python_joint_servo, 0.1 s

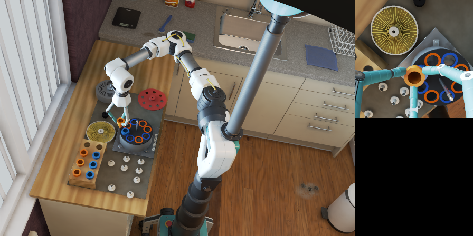R joints 95 73 -96 115 -90 88 38, 410 -304 173, 1 0 -100, -100 -7 -1, 32, tips 0 -21 199, 20 12 199, -19 11 199. Torso joints 478. Base. Camera 388 828 1610, -14 -62 -77, -99 5 14
arm.servo_j([1.663, 1.275, -1.679, 2.008, -1.565, 1.532, 0.660])
arm.gripper.move(0.032)
arm.move_thumb(0.000, -0.021, 0.199)
arm.move_index(0.020, 0.012, 0.199)
arm.move_middle(-0.019, 0.011, 0.199)
torso.move(0.478)
base.move(0.000, 0.000, 0.000)

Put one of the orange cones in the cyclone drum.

arm.servo_j([1.649, 1.393, -1.681, 2.067, -1.582, 1.532, 0.602])
arm.gripper.move(0.017)
arm.move_thumb(0.000, -0.009, 0.195)
arm.move_index(0.003, 0.002, 0.193)
arm.move_middle(-0.003, 0.002, 0.194)
